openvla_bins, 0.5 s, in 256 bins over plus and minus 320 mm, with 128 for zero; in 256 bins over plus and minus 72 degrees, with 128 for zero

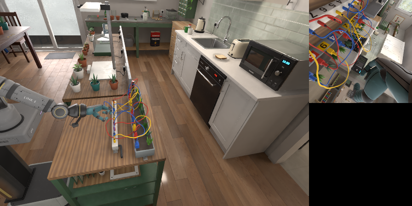R -223 67 764, 88 48 3, 31 -61 73, 13, tips 14 22 91, 14 57 92, 6 37 62. Base. Camera 1595, 6 -78 -63

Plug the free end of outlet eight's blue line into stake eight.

done
